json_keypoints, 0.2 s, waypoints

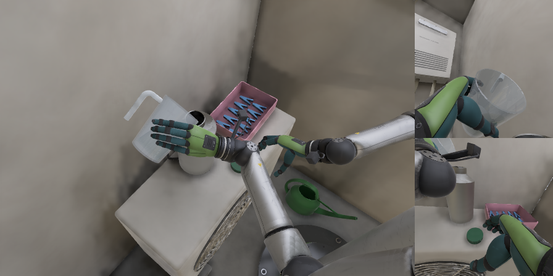R 423 39 103, 24 48 -84, 96 -24 14, 83, tips 15 -2 124, 21 96 125, 4 96 125, -13 96 122, -28 97 106. L 628 263 290, 87 43 -23, 0 -47 -88, 96, tips 14 10 124, 21 -107 123, 4 -99 126, -13 -97 123, -28 -97 106. Camera 256 493 908, 38 -39 -84, -70 -71 1
{"right": {"points": [393.9, -18.2, 204.6, 373.1, 51.5, 96.2, 472.1, 27.1, 110.4], "thumb": [15.5, -2.3, 124.1], "index": [21.3, 95.5, 125.4], "middle": [4.3, 95.7, 125.0], "ring": [-13.0, 96.2, 121.9], "little": [-27.7, 96.5, 106.4]}, "left": {"points": [522.7, 211.8, 318.1, 627.3, 235.7, 239.1, 627.7, 290.6, 341.3], "thumb": [13.7, 9.6, 123.7], "index": [21.2, -107.0, 123.3], "middle": [3.8, -98.8, 125.7], "ring": [-12.8, -97.0, 122.5], "little": [-28.0, -97.4, 106.0]}}

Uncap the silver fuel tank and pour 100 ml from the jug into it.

{"right": {"points": [393.7, -18.2, 204.5, 372.7, 51.5, 96.0, 472.1, 27.1, 110.2], "thumb": [15.4, -2.7, 123.9], "index": [21.3, 95.8, 125.4], "middle": [4.4, 96.0, 125.0], "ring": [-13.0, 96.4, 121.8], "little": [-27.6, 96.1, 106.3]}, "left": {"points": [522.5, 211.7, 318.5, 627.3, 238.9, 245.7, 627.5, 287.1, 335.9], "thumb": [13.8, -26.4, 126.8], "index": [20.4, -92.6, 127.3], "middle": [4.5, -83.3, 125.2], "ring": [-12.3, -94.9, 122.4]}}
